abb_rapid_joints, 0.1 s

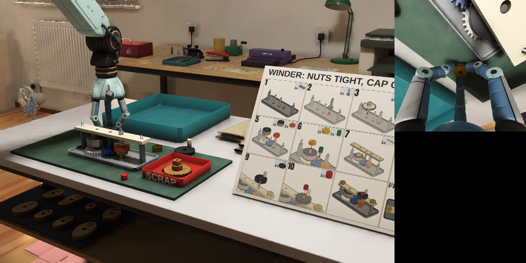R joints -8 50 76 -1 47 -97, 582 87 52, 0 0 -100, -28 96 0, 22, tips 0 -20 146, 17 10 146, -15 9 146. Torso joints 276. Base. Camera -369 -826 460, 80 52 -31, 54 -84 -1
MoveAbsJ [-8.2,49.5,75.9,-1.4,46.8,-97.4], vmax, fine, tool0;
g_MoveTo 22.2;
Set_thumb [0.0,-19.6,145.9];
Set_index [17.3,9.8,146.0];
Set_middle [-15.5,8.8,146.5];
Set_torso [276.3];
Set_base [0.0,0.0,0.0];

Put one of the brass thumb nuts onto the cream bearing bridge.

MoveAbsJ [-9.0,43.1,83.9,-1.7,45.3,-120.1], vmax, fine, tool0;
g_MoveTo 6.7;
Set_thumb [0.0,-13.6,143.2];
Set_index [8.2,4.7,141.6];
Set_middle [-5.4,4.2,141.9];
